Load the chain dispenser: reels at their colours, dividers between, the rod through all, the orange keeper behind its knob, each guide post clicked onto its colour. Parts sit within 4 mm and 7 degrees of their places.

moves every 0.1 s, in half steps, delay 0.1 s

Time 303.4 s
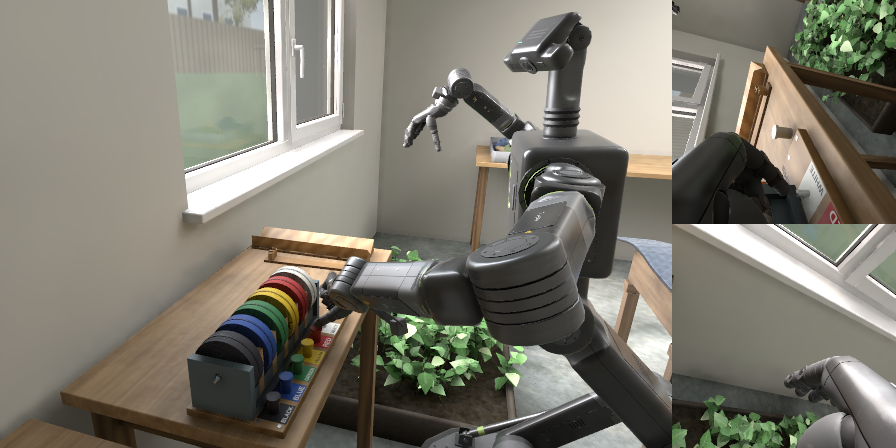C519 R575558610500600500425500567096t515488623i521606624m504606625r487607622l472604602e657552605 L500622449449581530463510408017t504475623i515429626m506457574r490460566l478461560e550553354

Lt520504502
Lt522504502
L500516498t524507502i500498500
L502500498t526514501i500492500
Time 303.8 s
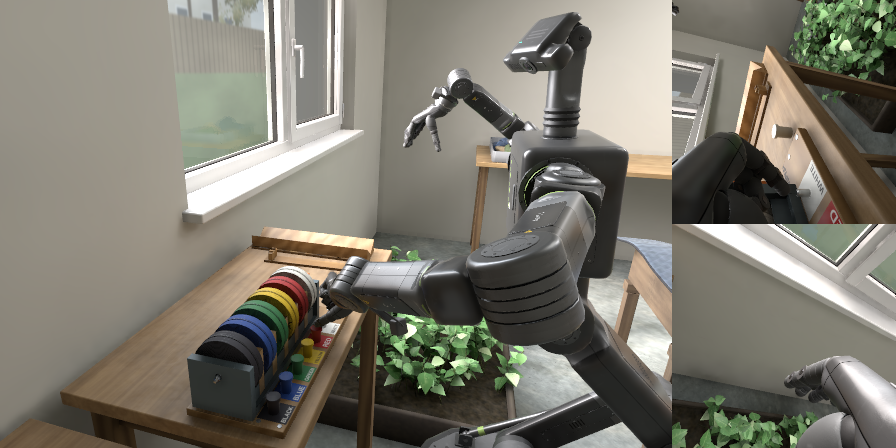C519 R574558610500600500425500567096t515488623i521606624m504606625r487607622l472604602e657552605 L500621449448581529463510408017t506475623i515429626m506457574r490460566l478461560e550553354

L504476501t527515501e505486497
L507446509499502494500t525515500
L509422525499504496500t518511499
L511416554498508500500t492500501
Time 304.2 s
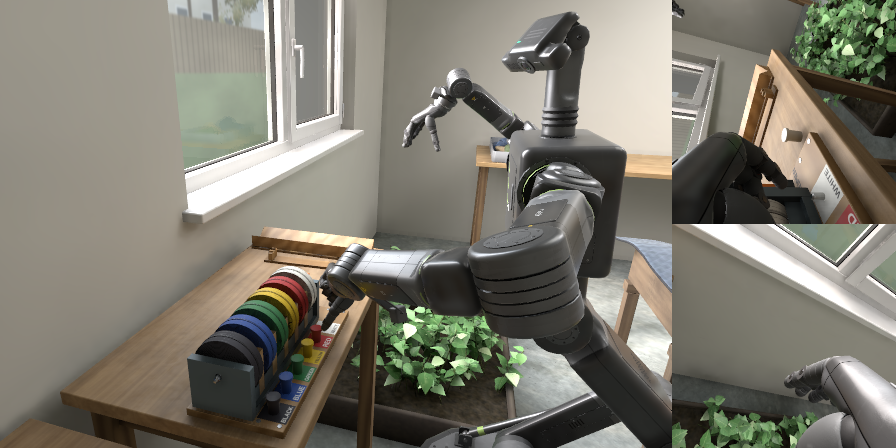C519 R574558610500600500425500567096t515488623i521606624m504606625r487607622l472604602e657552605 L500615451451582529462510408035t532489624i515422626m506457574r490460566l478461560e551551353

L515432579494510501500t487495501
L516454599492512503500t486494501e425452562
L517472609492514503500t491496500e416446581
L517496609491516505500e416452593
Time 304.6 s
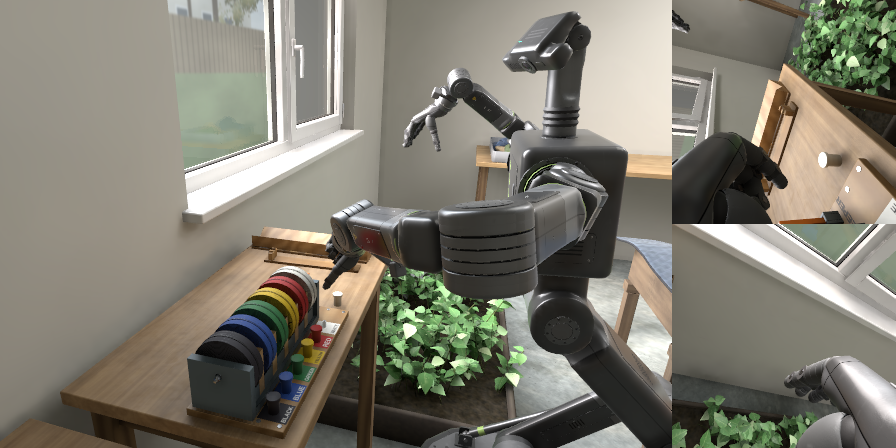C519 R574558610500600500425500567096t515488623i521606624m504606625r487607622l472604602e657552605 L503603466452583529456506411032t519486625i515421626m506457574r490460566l478461560e542545360

L518516601493514505500e424464598
L515548579495512503500e439486588
L511568554498508502500e454508568
Re500500500 L507574525e470534542
